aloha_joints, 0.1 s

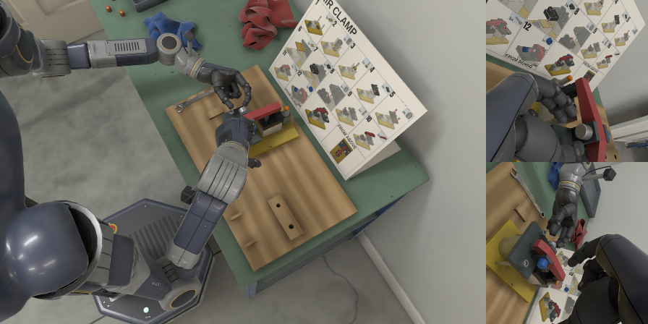R joints 29 22 -36 122 42 -95 -66, 436 -89 235, 53 -3 -85, 7 100 0, 55, tips 15 -1 125, 15 94 125, 6 43 74, -10 40 66, -21 39 60. L joints 70 34 -93 77 116 -42 6, 499 76 130, -9 -99 -12, -96 5 26, 30, tips 15 -25 124, 24 -69 126, 7 -69 125, -10 -41 66, -21 -39 59. Torso joints 697. Base. Camera 267 -411 1049, 16 33 -93, 88 -48 -2
[1.230, 0.591, -1.625, 1.352, 2.026, -0.731, 0.104, 0.31, 0.015, -0.025, 0.124, 0.024, -0.069, 0.126, 0.007, -0.069, 0.125, -0.010, -0.041, 0.066, -0.021, -0.039, 0.059, 0.503, 0.380, -0.634, 2.134, 0.729, -1.657, -1.151, 0.57, 0.015, -0.001, 0.125, 0.015, 0.094, 0.125, 0.006, 0.043, 0.074, -0.010, 0.040, 0.066, -0.021, 0.039, 0.060, 0.697, 0.000, 0.000, 0.000]

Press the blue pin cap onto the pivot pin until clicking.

[1.220, 0.600, -1.639, 1.360, 2.036, -0.707, 0.107, 0.31, 0.015, -0.025, 0.124, 0.024, -0.070, 0.126, 0.007, -0.069, 0.125, -0.010, -0.041, 0.065, -0.021, -0.039, 0.059, 0.501, 0.385, -0.633, 2.134, 0.731, -1.659, -1.147, 0.57, 0.015, -0.001, 0.125, 0.015, 0.095, 0.125, 0.006, 0.043, 0.073, -0.010, 0.040, 0.066, -0.021, 0.039, 0.060, 0.695, 0.000, 0.000, 0.000]
